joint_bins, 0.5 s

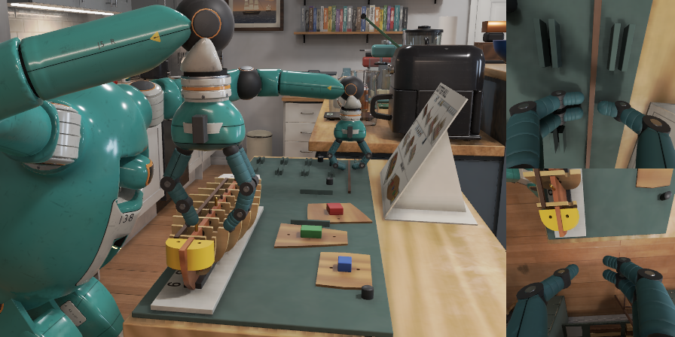R joints 114 108 -69 98 108 -103 20, 435 -466 166, 2 1 -100, 100 0 2, 34, tips 0 -26 145, 12 25 146, -12 25 147. L joints 108 75 -85 54 -77 86 3, 615 473 11, 0 0 -100, 100 0 0, 17, tips 0 17 130, 12 -16 131, -12 -17 131. Torso joints 381. Base. Camera 597 -1119 384, -16 96 -23, 99 16 0

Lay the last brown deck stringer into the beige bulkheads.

128 128 128 128 128 128 128 69 128 128 128 128 128 128 128 128 128 128 128 128 128 128 128 128 7 128 122 128 128 135 128 128 134 128 128 128 128 128
